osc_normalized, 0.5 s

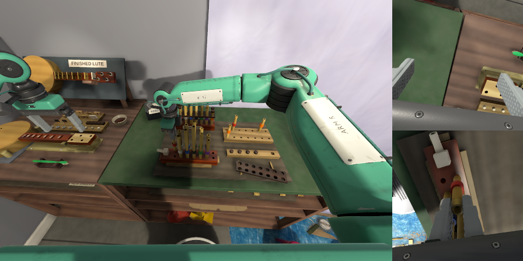R 562 106 1076, 0 0 -100, 99 -14 0, 14. L 481 468 1200, 0 0 -100, 0 100 0, 110. Base. Camera 138 3 1521, 72 -1 -70, -1 -100 0

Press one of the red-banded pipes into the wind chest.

[-0.006, 0.001, -0.048, -0.002, -0.010, 0.000, 1.00, 0.000, 0.000, 0.000, 0.000, 0.000, 0.000, -1.00, 0.000, 0.000, 0.000]
